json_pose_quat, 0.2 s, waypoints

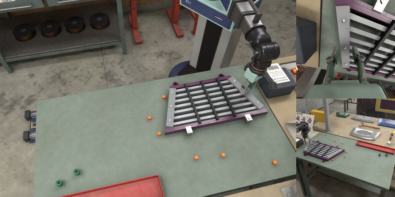R 372 467 63, 0 0 -100, 97 -23 0, 39. Base. Camera 1166 628 965, -40 -40 -82, -70 71 -1
{"arm": {"position": [0.372, 0.467, 0.063], "rotation": [0.000, 0.784, 0.621, 0.001], "gripper": 0.039}, "base": [0.000, 0.000, 0.000]}

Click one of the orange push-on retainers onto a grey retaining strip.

{"arm": {"position": [0.408, 0.434, 0.088], "rotation": [0.000, 0.747, 0.664, 0.001], "gripper": 0.028}}
